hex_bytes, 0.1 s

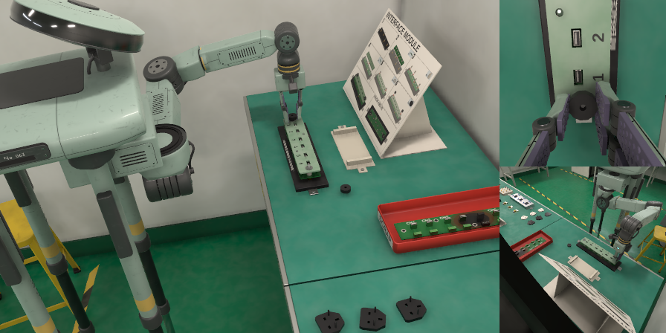R 32 867 1420, 0 100 0, -100 0 -7, 25. Base. Camera 939, -7 59 80, 99 11 0

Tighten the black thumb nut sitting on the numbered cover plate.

80080080080A7F9ADFDD2800800800
